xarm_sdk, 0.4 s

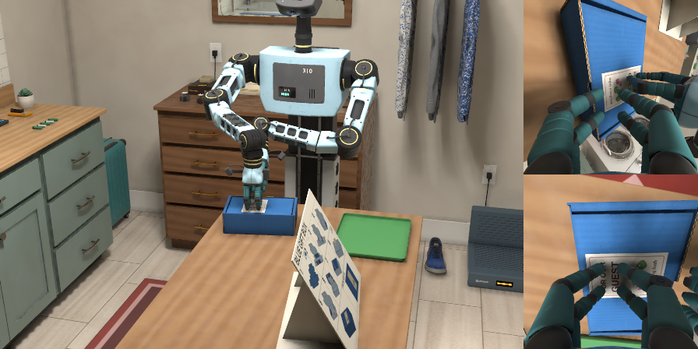R 556 -27 948, 1 0 -100, -98 -21 -1, 15, tips 18 -15 131, 19 16 131, -19 16 131, -19 -16 131. L 460 -48 970, 65 14 -74, 74 10 67, 18, tips 18 18 131, 19 -17 131, -19 -17 131, -19 18 131. Base. Camera 2497 658 1842, -88 -30 -36, -32 95 -1
right.set_servo_cartesian([556.3, -27.3, 948.0, -179.6, 0.0, -77.8])
right.set_gripper_position(115)
right.move_thumb(18.4, -15.4, 130.9)
right.move_index(18.6, 15.9, 131.1)
right.move_middle(-18.6, 16.4, 131.0)
right.move_ring(-18.6, -15.9, 130.9)
left.set_servo_cartesian([460.2, -47.6, 970.1, 138.0, -2.0, 99.9])
left.set_gripper_position(139)
left.move_thumb(18.1, 17.8, 130.9)
left.move_index(18.6, -16.7, 130.7)
left.move_middle(-18.6, -17.0, 131.4)
left.move_ring(-18.6, 17.8, 131.1)
base.move(0.0, 0.0, 0.0)

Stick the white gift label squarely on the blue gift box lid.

right.set_servo_cartesian([554.4, -28.3, 944.5, -180.1, 0.1, -77.7])
right.set_gripper_position(170)
right.move_thumb(19.4, -20.9, 132.9)
right.move_index(18.6, 18.0, 132.2)
right.move_middle(-18.6, 17.5, 131.2)
right.move_ring(-18.6, -20.2, 132.6)
left.set_servo_cartesian([455.1, 9.0, 992.1, 144.0, -1.8, 100.4])
left.set_gripper_position(141)
left.move_thumb(18.1, 18.4, 131.4)
left.move_index(18.6, -16.4, 130.8)
left.move_middle(-18.6, -17.6, 131.5)
left.move_ring(-18.6, 17.6, 131.0)
base.move(0.1, -0.1, 0.0)
